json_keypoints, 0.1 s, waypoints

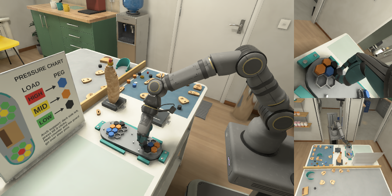R 521 191 50, 0 0 -100, 21 98 0, 8, tips 13 25 104, 13 54 105, 5 38 52. Base. Camera 405 650 596, 20 -79 -58, -95 -29 7
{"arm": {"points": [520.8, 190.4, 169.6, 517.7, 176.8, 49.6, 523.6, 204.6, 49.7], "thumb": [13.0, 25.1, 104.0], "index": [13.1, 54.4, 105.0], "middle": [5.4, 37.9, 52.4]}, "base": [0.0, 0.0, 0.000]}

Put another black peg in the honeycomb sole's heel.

{"arm": {"points": [520.7, 190.1, 163.8, 518.5, 180.6, 43.8, 522.6, 200.1, 43.8], "thumb": [13.8, 34.2, 101.6], "index": [14.7, 46.4, 102.3], "middle": [5.4, 37.9, 52.3]}, "base": [0.0, 0.1, 0.000]}
